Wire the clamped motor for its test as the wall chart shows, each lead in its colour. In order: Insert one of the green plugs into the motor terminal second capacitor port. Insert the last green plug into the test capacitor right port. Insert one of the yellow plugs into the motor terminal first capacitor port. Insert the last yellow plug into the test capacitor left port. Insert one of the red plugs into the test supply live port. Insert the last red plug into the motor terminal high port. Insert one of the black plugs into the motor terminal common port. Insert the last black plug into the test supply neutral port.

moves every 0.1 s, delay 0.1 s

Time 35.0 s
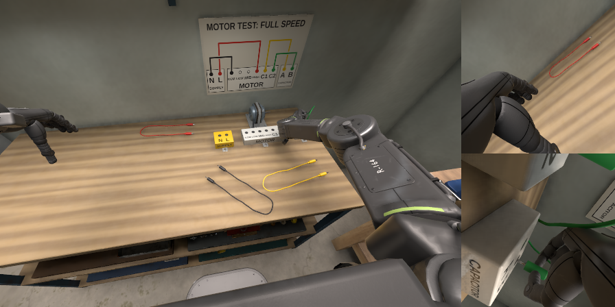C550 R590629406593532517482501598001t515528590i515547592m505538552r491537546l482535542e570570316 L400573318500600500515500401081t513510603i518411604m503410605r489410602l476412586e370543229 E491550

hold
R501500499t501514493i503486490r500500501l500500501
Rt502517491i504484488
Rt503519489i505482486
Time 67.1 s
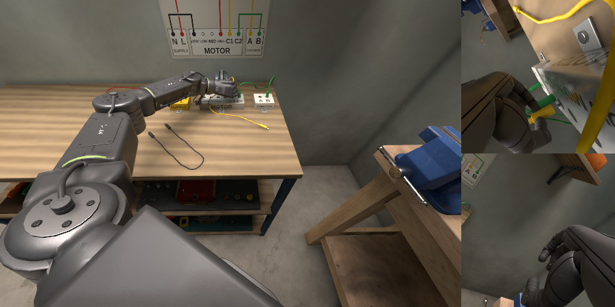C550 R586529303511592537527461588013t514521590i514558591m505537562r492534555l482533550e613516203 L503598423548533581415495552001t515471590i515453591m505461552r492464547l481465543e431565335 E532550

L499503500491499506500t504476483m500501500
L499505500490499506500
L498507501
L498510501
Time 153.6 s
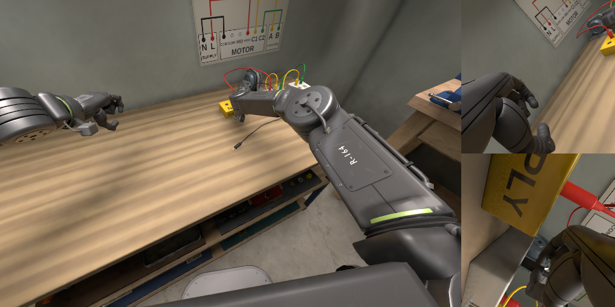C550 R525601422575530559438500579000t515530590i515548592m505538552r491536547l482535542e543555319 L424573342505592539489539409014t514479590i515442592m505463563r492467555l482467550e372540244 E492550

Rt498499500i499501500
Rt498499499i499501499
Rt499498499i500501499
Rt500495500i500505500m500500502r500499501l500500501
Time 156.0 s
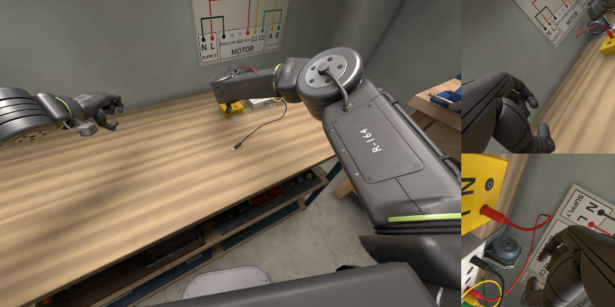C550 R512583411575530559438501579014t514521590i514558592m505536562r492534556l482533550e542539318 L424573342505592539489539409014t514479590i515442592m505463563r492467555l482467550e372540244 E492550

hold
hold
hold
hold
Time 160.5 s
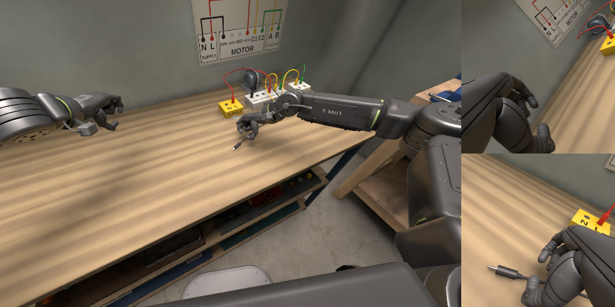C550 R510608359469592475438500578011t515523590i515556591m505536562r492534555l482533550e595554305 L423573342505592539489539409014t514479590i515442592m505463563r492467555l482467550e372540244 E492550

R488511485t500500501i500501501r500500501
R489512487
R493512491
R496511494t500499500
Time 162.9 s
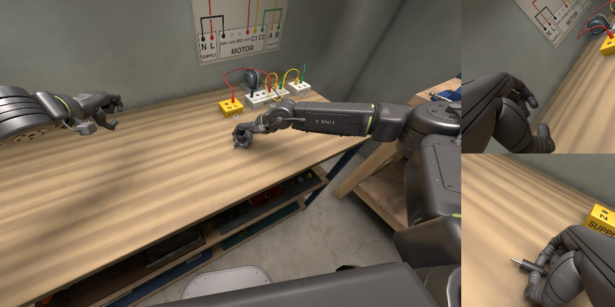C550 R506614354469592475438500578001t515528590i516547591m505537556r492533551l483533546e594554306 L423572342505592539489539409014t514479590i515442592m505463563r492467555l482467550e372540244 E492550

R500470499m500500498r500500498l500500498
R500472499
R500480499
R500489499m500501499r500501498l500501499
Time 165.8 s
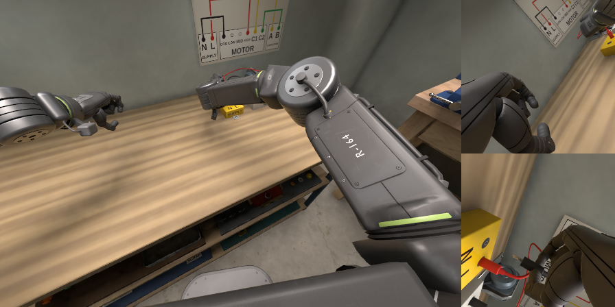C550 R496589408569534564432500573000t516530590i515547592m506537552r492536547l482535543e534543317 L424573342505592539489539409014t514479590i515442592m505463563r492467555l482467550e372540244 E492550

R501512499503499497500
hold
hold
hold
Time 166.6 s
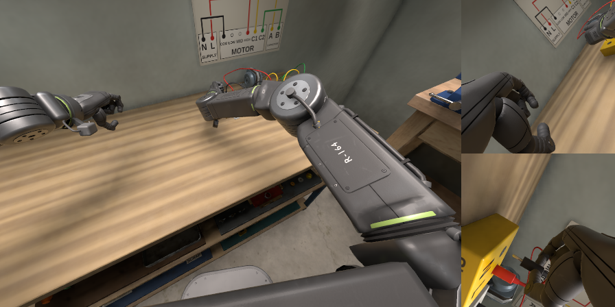C550 R496594409570527566431500573000t516530590i515547592m506537552r492536547l482535543e533548317 L424573342505592539489539409014t514479590i515442592m505463563r492467555l482467550e372540244 E492550

hold
hold
hold
hold
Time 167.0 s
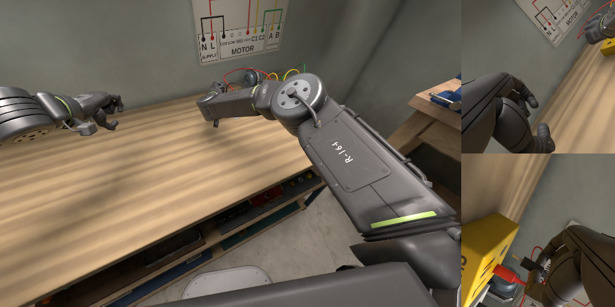C550 R497594409570527566431500573000t516530590i515547592m506537552r492536547l482535543e533548317 L424573342505592539489539409014t514479590i515442592m505463563r492467555l482467550e372540244 E492550

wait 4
Ri506476479
R501501498
R501502498499500500500
R501504498
R501504498
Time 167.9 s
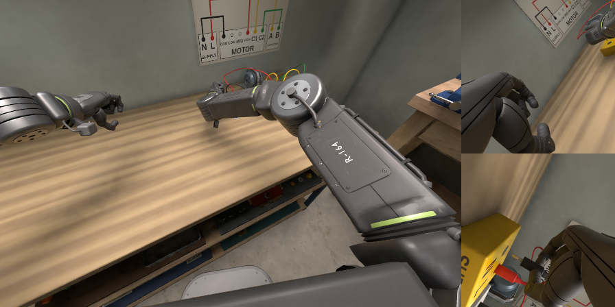C550 R497594408570527566431500573000t516530590i515547592m506537552r492536547l482535543e533548317 L424573342505592539489539409014t514479590i515442592m505463563r492467555l482467550e372540244 E492550

R501505498499500500500
R501505498
R501505498
R501505498e499509501
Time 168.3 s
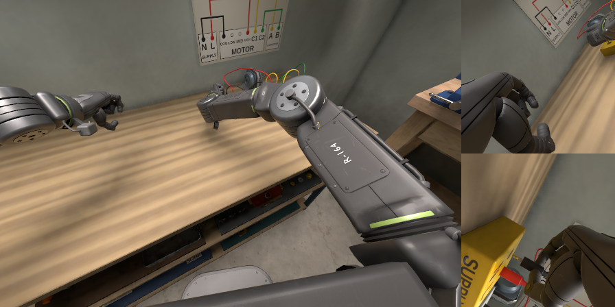C550 R497596408570528566431501573000t516530590i515547592m506537552r492536547l482535543e533549317 L424573342505592539489539409014t514479590i515442592m505463563r492467555l482467550e372540244 E492550

R501504499e501509500
hold
hold
hold
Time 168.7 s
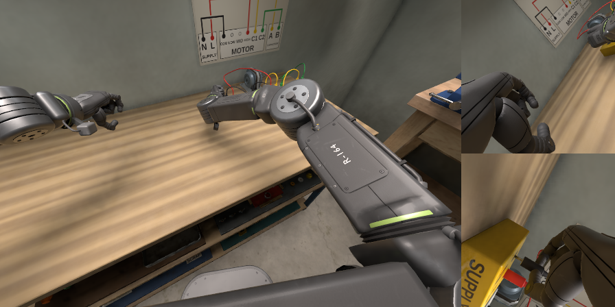C550 R496597408570528566431501573000t515530590i515547592m506537552r492536547l482535543e533551318 L424573342505592539489539409014t514479590i515442592m505463563r492467555l482467550e372540244 E492550

hold
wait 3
R502501499
R502502499
R502504499
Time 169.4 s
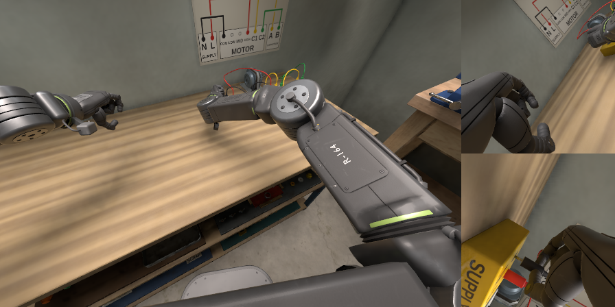C550 R496597408570528566431501573000t515530590i515547592m506537552r492536547l482535543e533551318 L424572342505592539489539409014t514479590i515442592m505463563r492467555l482467550e372540244 E492550

R503506499
R503509498
R503512499
R503511499
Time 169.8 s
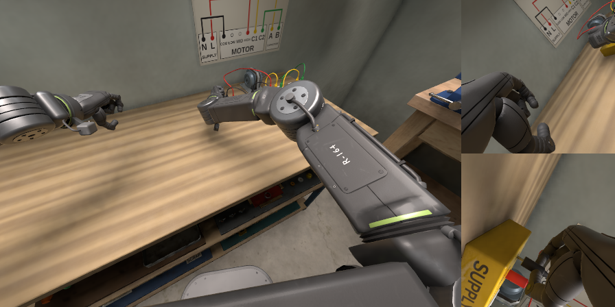C550 R497599408570528566431501573000t515530590i515547592m506537552r492536547l482535543e533552318 L424572342505592539489539409014t514479590i515442592m505463563r492467555l482467550e372540244 E492550

R503512499
hold
hold
hold
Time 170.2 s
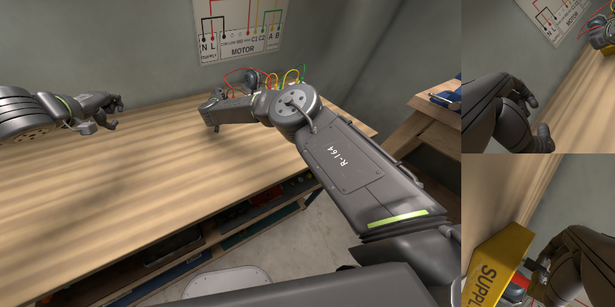C550 R497600409570528566431501573000t513531589i515548592m506537552r492536547l482535543e533553318 L424573342505592539489539409014t514479590i515442592m505463563r492467555l482467550e372540245 E492550

hold
R504510500
R504511500
R504513500
R504513500
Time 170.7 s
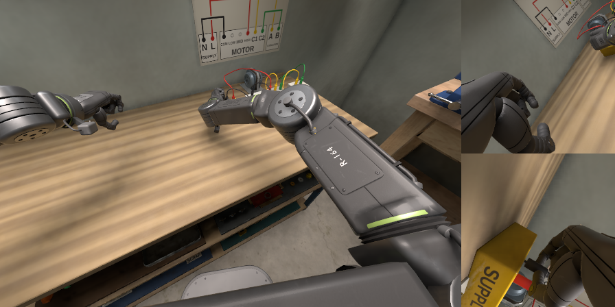C550 R497601409570528566431500573000t511531589i515548592m506537552r492536547l482535543e533554318 L424572342505592539489539409014t514479590i515442592m505463563r492467555l482467550e372540245 E492550

hold
hold
R504508500
hold
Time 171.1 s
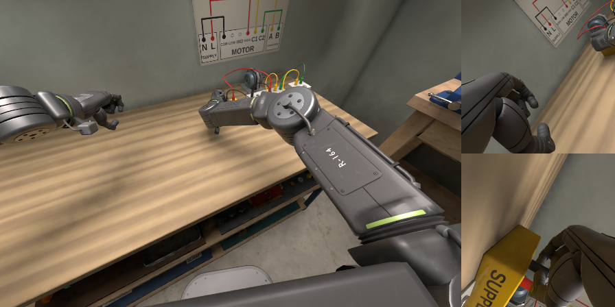C550 R497602409570528566431500573000t511531588i515549591m506537552r492536547l482535543e533555318 L424573342505592539489539409014t514479590i515442592m505463563r492467555l482467550e373539245 E492550

hold
R504505500t504512494i503485492
R504502500t501500500i500499500
R504500500t500499500i500501500
R504499500t500499500
R503494500499501501500t500498500i500500499
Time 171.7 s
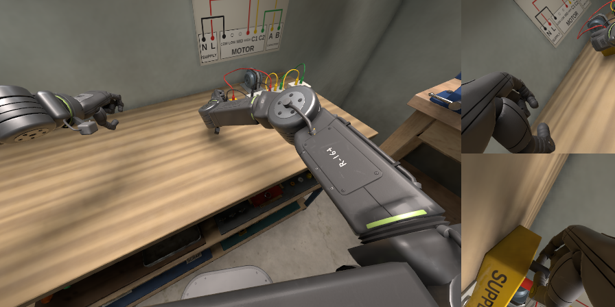C550 R497602408570529566431501573002t510529588i515551592m506537552r492536547l482535543e533554318 L424573342505592539489539409014t514479590i515442592m505463563r492467555l482467550e373539244 E492550

R501489499498501503500t500497500i500501500
R499485498496501506500t500496500i499503500
R498483498495502507500t501498500
R498484499495502507500m500500502r500499501l500500501
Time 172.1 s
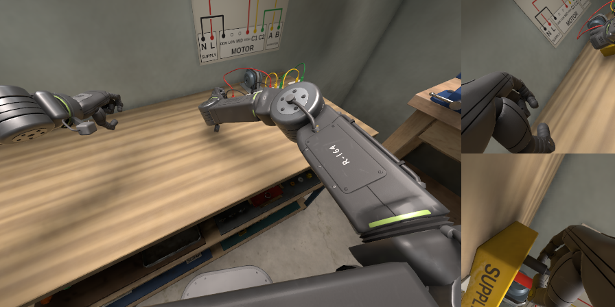C550 R497600408570532564432501573006t510526588i515552592m506537552r492536547l482535543e534552318 L424572342505592539489539409014t514479590i515442592m505463563r492467555l482467550e372539243 E492550

R499486499495501506500t504500502i500496500m500499510r500498508l500498507
R500490499t504503502i501495500
Ri501495500
Rt501503501i501494500
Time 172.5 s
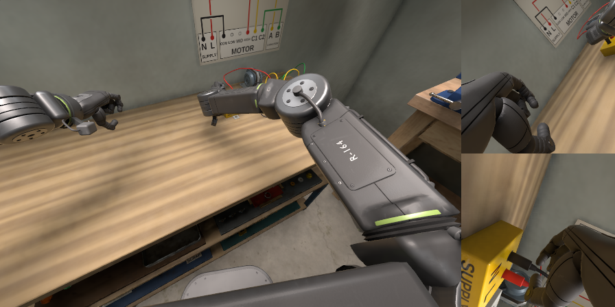C550 R496596408568540561433500574004t513526590i515551592m506536560r492534554l482533549e535548318 L424572342505592539489539409014t514479590i515442592m505463563r492467555l482467550e372540243 E492550

R501500499t500502500i500495499
Rt500503500i500495499
R501501499t500504500i501496499
R501501499t500504500i501495499
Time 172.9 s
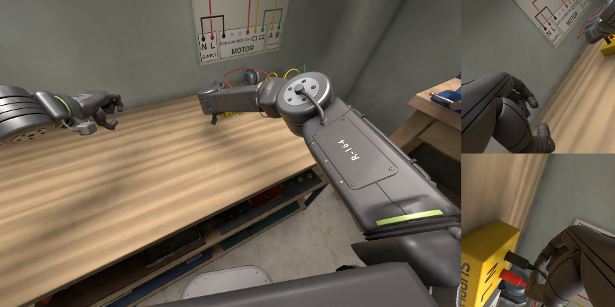C550 R496595408568540561433500574000t514530591i516545592m506536562r492534555l482533550e535548318 L424572342505592539489539409014t514479590i515442592m505463563r492467555l482467550e372540244 E492550

R501502499t500505500
R501504499i500500499
R502506499t501504497i501496497
R502508499t502508495i502491494m500500498r500500498l501500498
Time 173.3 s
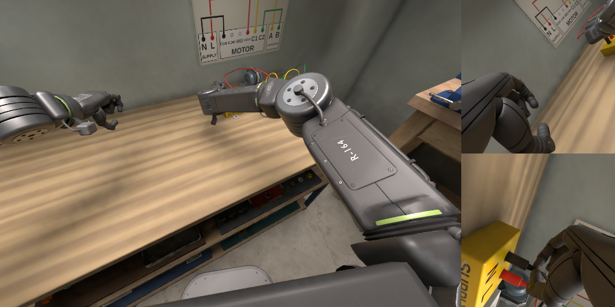C550 R496595408568540561433500574000t514532592i516544593m506536562r492534555l482533550e535548318 L424572342505592539489539409014t514479590i515442592m505463563r492467555l482467550e372540244 E492550

R502510499t503512493i502487492m500500497
R502512499i503487492r500500497
R502512499t503512493m500500497l501500498
R502512500r500500498
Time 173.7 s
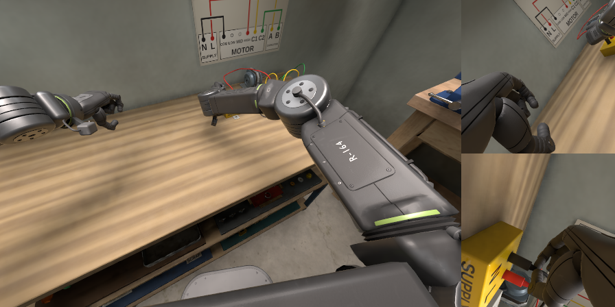C550 R496596408568540561433500574000t513532590i516544592m506537560r492534553l482533548e535549319 L424572342505592539489539409014t514479590i515442592m505463563r492467555l482467550e372540245 E492550

Rm500500497r500500498l500500498
Rr500500498l500500498
Rm500500497r500500498
Rt506511495r500500498l500501498
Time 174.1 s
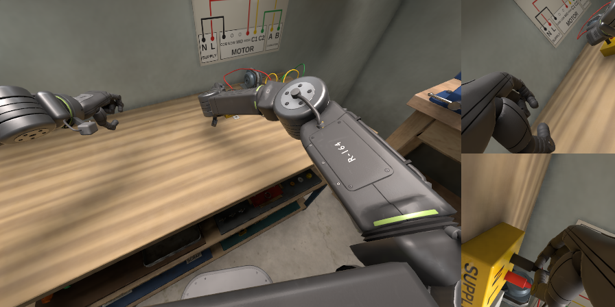C550 R496597409568540561433500574000t510533589i516544592m506537556r492534550l482533545e535550319 L424573342505592539489539409014t514479590i515442592m505463563r492467555l482467550e372540245 E492550

hold
R502508500m500501498r500501498
R502506500
R502503499
R502501499
R502500499t506509496i502489493r500501500l500501500
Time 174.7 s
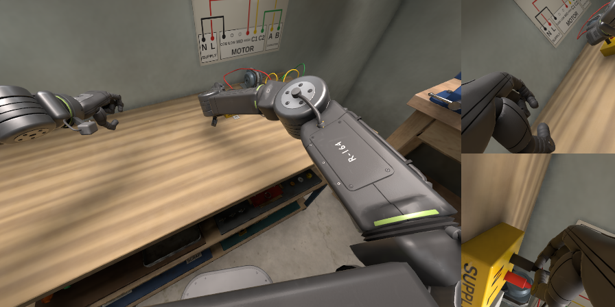C550 R496597409568541561433500574000t510533589i516544592m506538553r492534548l482534544e535550319 L424573342505592539489539409014t514479590i515442592m505463563r492467555l482467550e372539245 E492550

Rt505501499i501498497m500499504r500500503l500500502
Rt504492502i499509499m500500505r499501505l500499503
Rt503488502i498513500m500498507r500499506l500499506
Rt503488502i498513501m499500506
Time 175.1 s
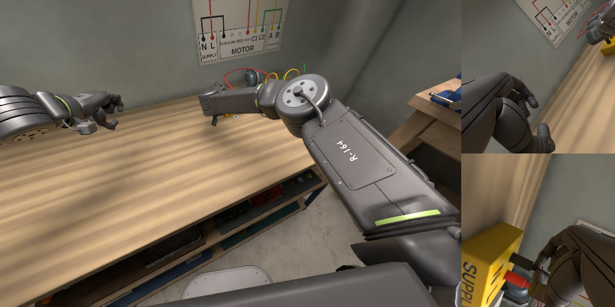C550 R496597408568541561433500574001t513529590i516549591m506537557r491535551l482533546e535549318 L424572342505592539489539409014t514479590i515442592m505463563r492467555l482467550e372539244 E492550

Rt501494500i499506500r500500502
Rr500500502
Rm500500501
R500498498
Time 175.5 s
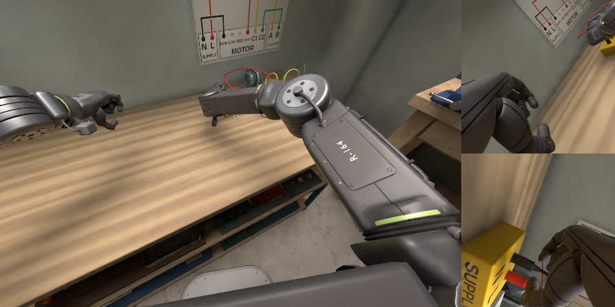C550 R497597408568540561433500574014t514521590i514558591m505537562r492534555l482533550e535549318 L424572342505592539489539409014t514479590i515442592m505463563r492467555l482467550e372540244 E492550

R497498496
R491493490
R485487484
R478477478
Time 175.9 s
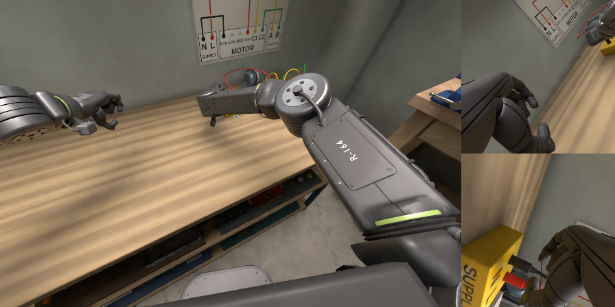C550 R495596406568540561433500574014t514521590i514558591m505536563r492534556l482533550e535548318 L424572342505592539489539409014t514479590i515442592m505463563r492467555l482467550e372540243 E492550

R474468474
R474465475500501500500e492485496
R479469478e494490497
R486478485e496498499
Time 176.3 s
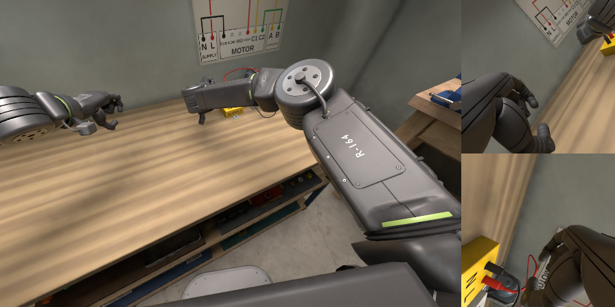C550 R486587399568540561433500574014t514521590i514558591m505536563r492534556l482533550e533543317 L424573342505592539489539409014t514479590i515442592m505463563r492467555l482467550e372540244 E492550

Re498500499
hold
hold
hold
R504496496500500503500
